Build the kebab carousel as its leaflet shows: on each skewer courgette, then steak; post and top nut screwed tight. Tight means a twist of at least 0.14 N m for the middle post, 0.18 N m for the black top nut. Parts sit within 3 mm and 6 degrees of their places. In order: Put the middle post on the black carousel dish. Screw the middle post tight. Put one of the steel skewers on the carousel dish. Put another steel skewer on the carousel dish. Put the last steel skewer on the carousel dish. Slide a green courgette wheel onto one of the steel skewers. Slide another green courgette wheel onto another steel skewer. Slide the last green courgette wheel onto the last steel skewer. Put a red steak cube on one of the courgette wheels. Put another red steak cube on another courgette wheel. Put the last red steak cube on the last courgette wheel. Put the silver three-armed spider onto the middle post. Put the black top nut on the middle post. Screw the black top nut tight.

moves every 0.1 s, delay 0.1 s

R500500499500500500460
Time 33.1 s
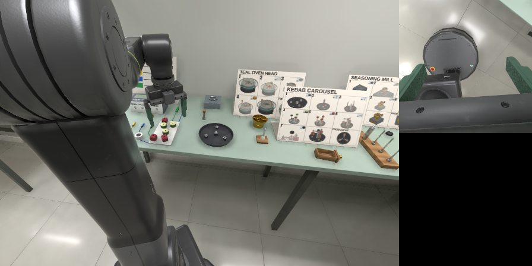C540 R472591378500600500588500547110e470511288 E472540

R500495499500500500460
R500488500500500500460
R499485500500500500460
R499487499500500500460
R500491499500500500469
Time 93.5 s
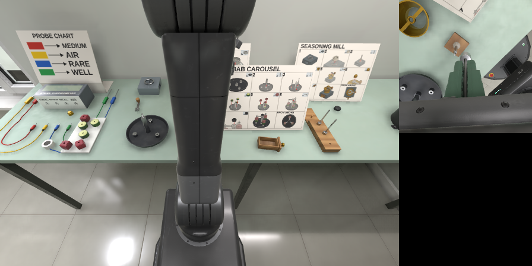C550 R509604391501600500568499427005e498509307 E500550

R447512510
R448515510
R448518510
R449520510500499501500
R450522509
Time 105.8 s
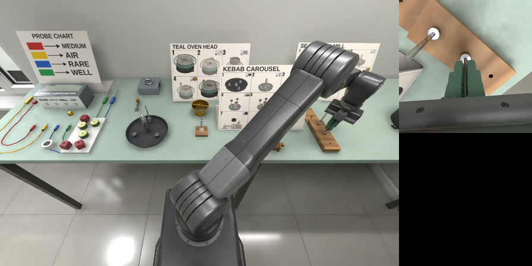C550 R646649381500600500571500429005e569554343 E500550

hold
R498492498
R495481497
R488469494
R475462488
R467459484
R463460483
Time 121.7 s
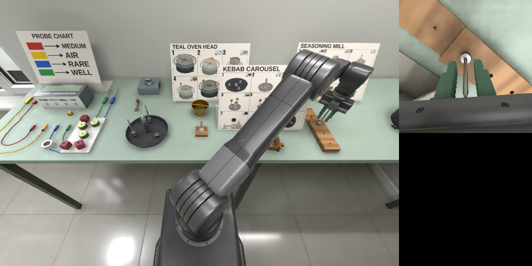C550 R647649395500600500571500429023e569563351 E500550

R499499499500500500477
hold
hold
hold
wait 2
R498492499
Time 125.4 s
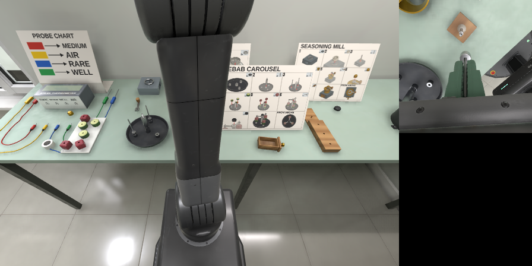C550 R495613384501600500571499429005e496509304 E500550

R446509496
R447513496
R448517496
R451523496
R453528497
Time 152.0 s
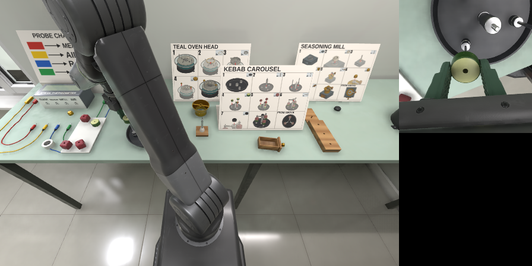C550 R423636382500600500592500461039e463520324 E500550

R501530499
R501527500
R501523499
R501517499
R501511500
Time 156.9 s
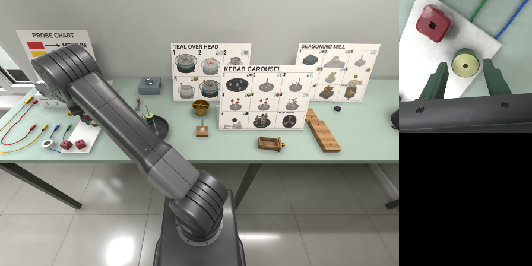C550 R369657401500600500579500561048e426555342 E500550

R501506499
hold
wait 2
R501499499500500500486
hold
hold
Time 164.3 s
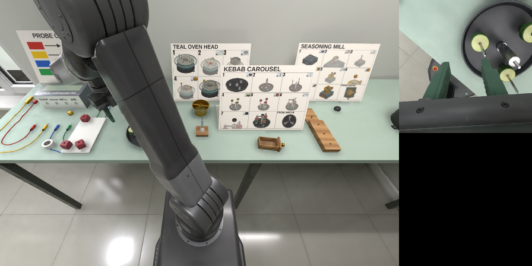C550 R412624376501600500560500580042e463518317 E500550

R450499491500489501500
R451502491500489501500
R451506491500489501500
R451510492500489501500
R452514492500489500500
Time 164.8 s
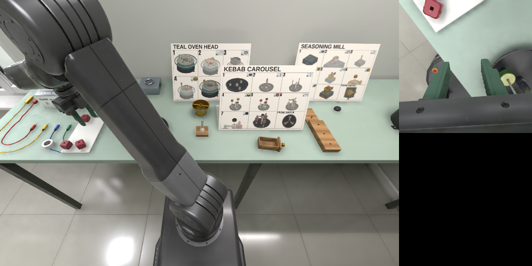C550 R384626371500600500541500591042e446527319 E500550

R453517492500489500500
R455521492500489501500
R457524492500489501500
R461526493500490501500
R466527494500492501500
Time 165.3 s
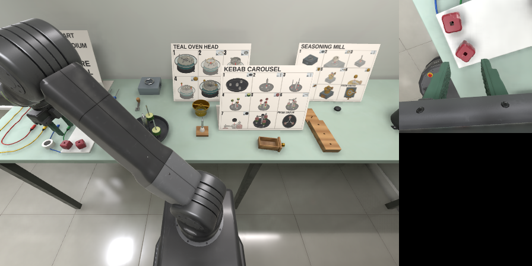C550 R359637367501600500522500598042e427542321 E500550

R479524496500495501500
R492519498500497501500
R499510500
hold
hold
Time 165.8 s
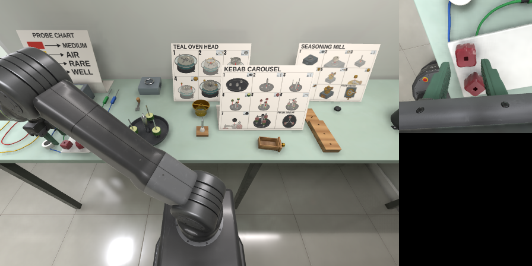C550 R351647366500600500514500599042e421548321 E500550

hold
hold
R501506500
R501514500
R501519500
R501520499
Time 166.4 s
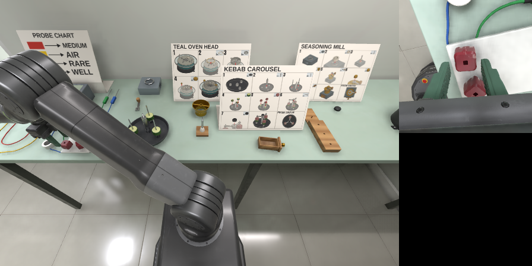C550 R351653366500600500515500599042e420550322 E500550

R501517499
R501512500
R501507500
hold
hold
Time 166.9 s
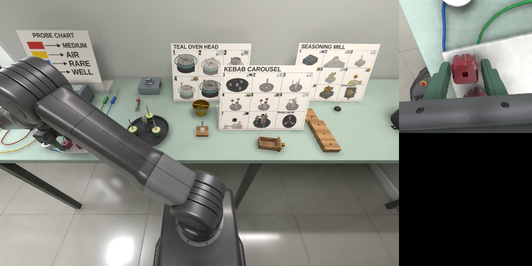C550 R351659366500600500515500599042e418553323 E500550

hold
R501499499500499500485
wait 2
R501499500
hold
R501499500500500500494
R502493500
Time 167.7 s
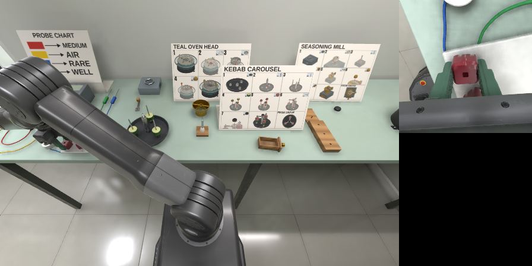C550 R351659366500600500514500599032e418553323 E500550

R502482500
R508470503
R519463508
R529461512500499500500
R534463514
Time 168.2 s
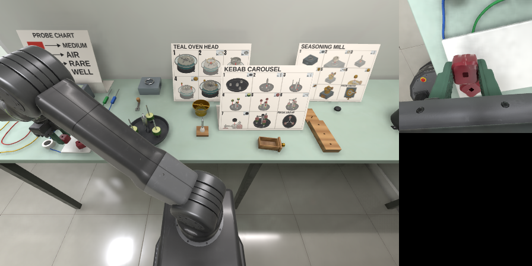C550 R356645369500600500514500599031e427543322 E500550

R538466516500499500500
R540469518500498500500
R543472519
R545477519500499499500
R546481520500498499500
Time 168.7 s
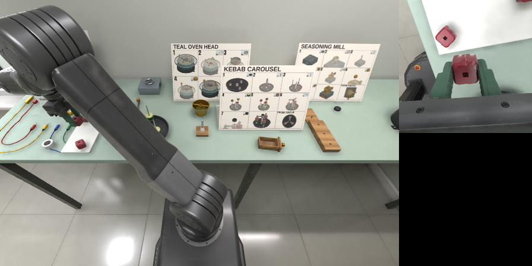C550 R378629378499600500511501599031e443530324 E500550

R547486521
R549491522501499500500
R549494522501499500500
R549497521500498499500
R549499521
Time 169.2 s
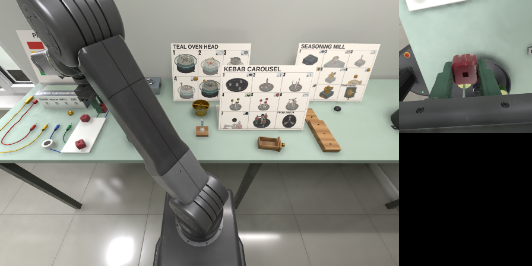C550 R403623390499600500508500600031e458523326 E500550

R549499521500499500500
R550499521501499500500
R549500521501498500500
R546501520
R535506515500499499500
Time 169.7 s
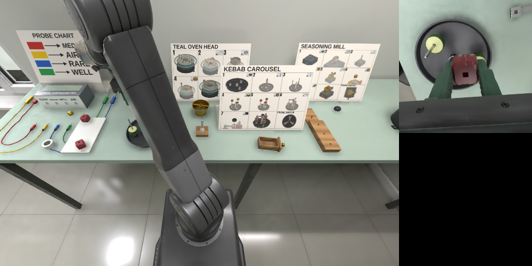C550 R430624402499600500505500600031e469520330 E500550

R521512508
R509513503
hold
hold
hold
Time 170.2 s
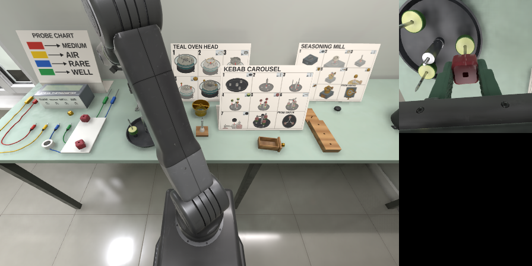C550 R438628405500600500504500600031e469521333 E500550

R500505499
R500510499
R501511499
R501511499
R501517499
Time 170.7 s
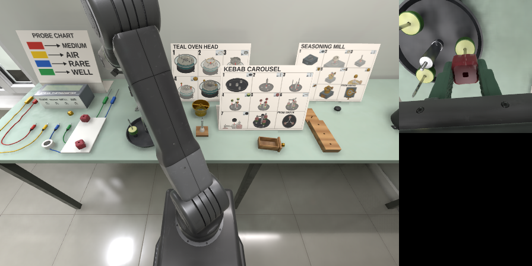C550 R437633405500600500504500600031e468523335 E500550

R501523499
R501525499
R501524499
R501519499
R501512499
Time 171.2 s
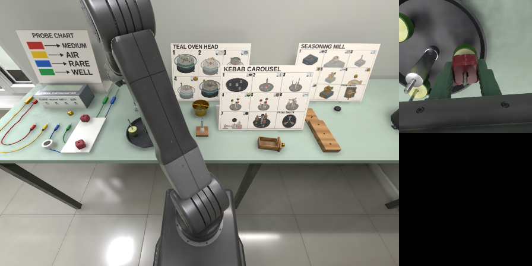C550 R438646405500600500504500600031e464527340 E500550

R501505498
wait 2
R501500499
R501500499500500500515
R501500499500500500509
hold
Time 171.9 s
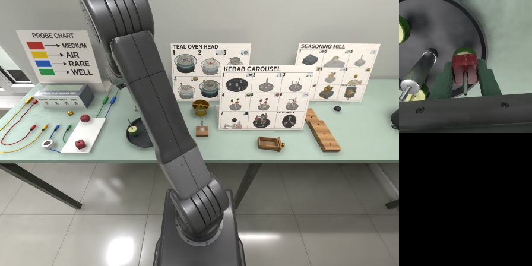C550 R437647405500600500504500600031e463527341 E500550

hold
hold
hold
hold
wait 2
R501487499
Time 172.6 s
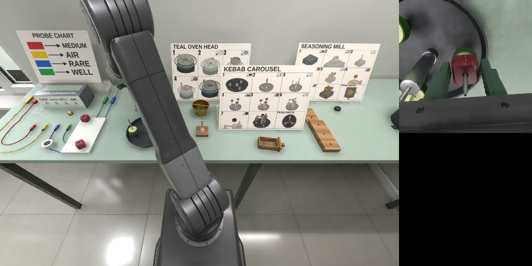C550 R438648405500600500504500600040e463527341 E500550

R500474499
R499463498
R494461495500498501500
R479472487500495500500
R464485479500491500500
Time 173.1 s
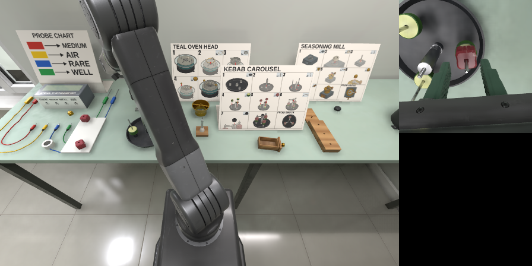C550 R435632404499600500502500600040e466522333 E500550

R455494475500489500500
R454498474500489500500
R453500473500489500500
R454500473500488501500
R454500473499488501500
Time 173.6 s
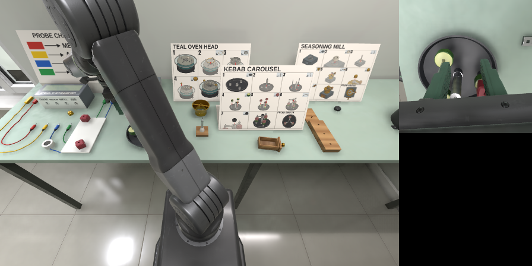C550 R410630390500600500482500598040e457524326 E500550

R454501473499488500500
R454505474500489500500
R454509474500489501500
R456514474500488501500
R457518475500488501500
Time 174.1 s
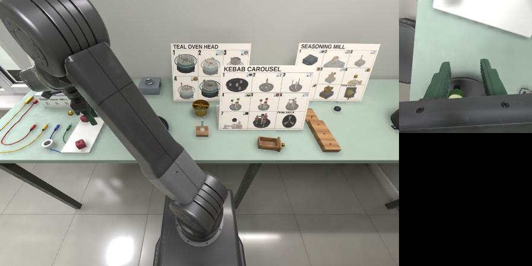C550 R384633377500600500461500592040e443530322 E500550

R460521478500489501500
R466523481500491501500
R479523487500494501500
R491519494500497500500
R498511498
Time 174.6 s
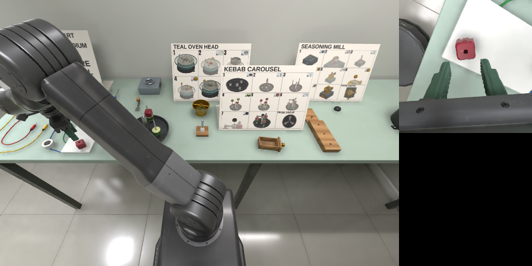C550 R367645367500600500446500584040e431539321 E500550

hold
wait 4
R501499500
hold
hold
R501507500
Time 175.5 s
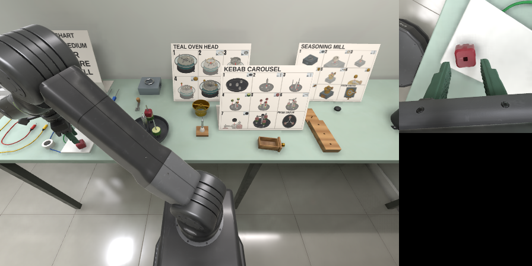C550 R367647367500600500446500584040e430539321 E500550

R501514500
R501519500
R501520500500500501500
R501517499
R501513499
